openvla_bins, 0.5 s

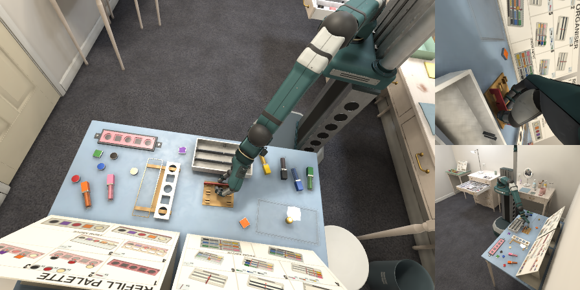R 11 143 808, -61 34 72, -8 88 -47, 14, tips 15 32 124, 21 61 125, 4 61 125. Base. Camera 1599, 9 -47 -88

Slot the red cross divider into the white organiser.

128 128 128 128 128 128 0 128 132 128 128 125 128 128 122 128 128 128 128
